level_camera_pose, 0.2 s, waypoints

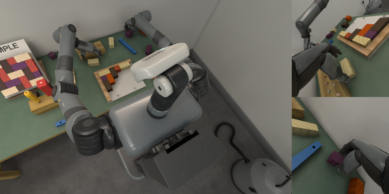R -33 869 924, -2 100 3, -77 -4 63, 32, tips 17 24 123, 26 72 124, 6 72 124, -13 41 63. L -273 835 633, 5 100 1, -97 5 -24, 81, tips 17 2 124, 28 -95 125, 6 -95 125, -13 -40 67. Base. Camera 905, 9 91 40, 99 -10 0
R492717481498600503423496563032t500500500i500500500m500500500r500500500 L432709408505600501403505476081t500500500i500500500m500500500r500500500 B500500500

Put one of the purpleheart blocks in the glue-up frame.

R492710479498600503423496563017t501511498i499493499m500493498r500500499 L432709408504600501403505476081t500499500m500501500
